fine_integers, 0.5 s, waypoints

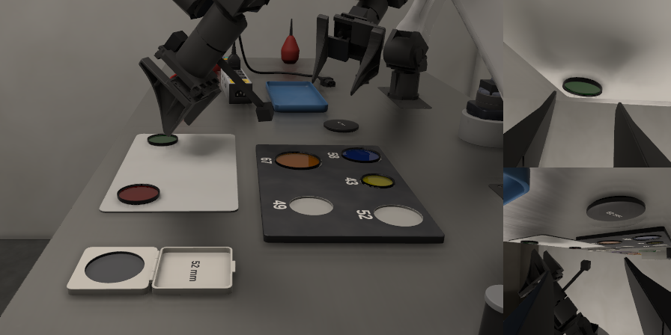R 262 -98 75, 50 70 -51, -86 48 -17, 75. L 535 54 40, 58 -27 -77, 41 91 0, 62. Camera 452 859 287, -4 -93 -37, -100 3 2
26196,-9805,7514,-11744,17913,4455,7500,53546,5364,4014,5152,24000,-1919,6242

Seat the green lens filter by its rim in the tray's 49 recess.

26180,-9793,7510,-11751,17910,4459,7500,56559,3270,1977,5717,23560,-2254,6242
